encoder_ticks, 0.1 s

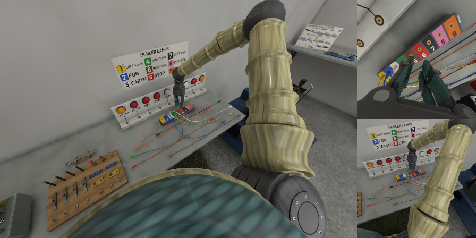R joints 123 35 23 94 -46 -56 -111, 742 -347 121, -20 7 -98, -72 -69 10, 22. Torso joints 701. Base. Head -26 49. Camera 120 -36 746, 59 -29 -76, -44 -90 0
3449,2452,2309,3113,1523,1408,780,22,701,0,0,2048,1751,2606

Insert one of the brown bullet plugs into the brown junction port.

3520,2403,2217,3170,1448,1429,911,22,699,0,0,2048,1753,2606
